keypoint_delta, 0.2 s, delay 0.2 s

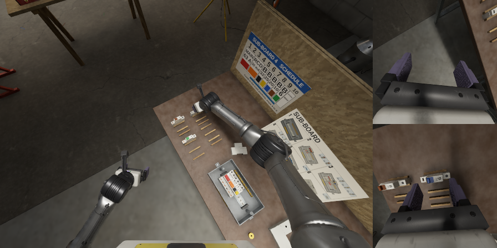R 78 775 411, -20 92 35, 87 0 50, 60. L -233 716 48, 6 90 42, 99 0 -13, 94. Base. Head 0 69. Camera 891, 0 93 36, 100 0 0

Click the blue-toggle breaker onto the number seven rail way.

R498542500 B500500500
